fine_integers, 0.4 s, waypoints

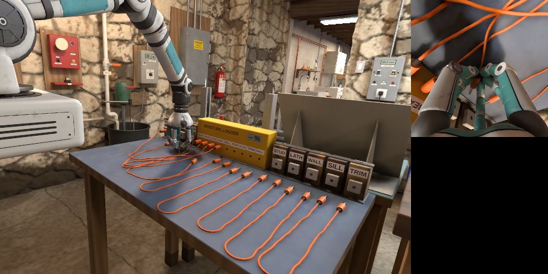R 674 222 776, 0 0 -100, -2 100 0, 18, tips 0 -17 144, 15 -5 143, 9 12 143, -9 17 145, -18 -9 145. Base. Camera 4 -519 1074, 72 65 -24, 68 -74 6
67404,22207,77563,350,-31365,-33,1781,0,-1694,14395,1482,-485,14332,864,1200,14307,-870,1688,14458,-1796,-864,14505,0,0,0

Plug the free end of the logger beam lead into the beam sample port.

67421,22206,77508,349,-31365,-34,101,0,-1417,14317,1162,-369,14214,780,1104,14254,-724,972,14176,-1272,-366,14192,11,2,0
